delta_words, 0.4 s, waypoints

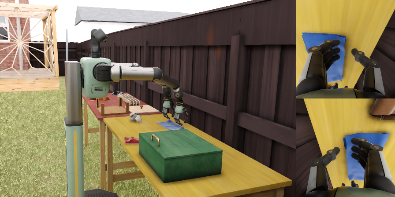R 280 576 2137, 17 98 7, -90 19 -40, 30, tips 0 -25 145, 23 23 146, 0 23 147, -23 23 146. L 197 578 2335, 15 99 7, 90 -17 41, 29, tips 0 24 145, 23 -23 146, 0 -23 146, -23 -23 147. Base. Camera 634, 0 18 98, 100 -1 0

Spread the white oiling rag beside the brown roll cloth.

R left 46 up 57 near 21 tipaway 0 open 1t500499500i500500500m500501500r500500500 L left 42 up 57 near 20 tipaway 0 open 1t500500500i500500500m500500500r500500500 B500500500
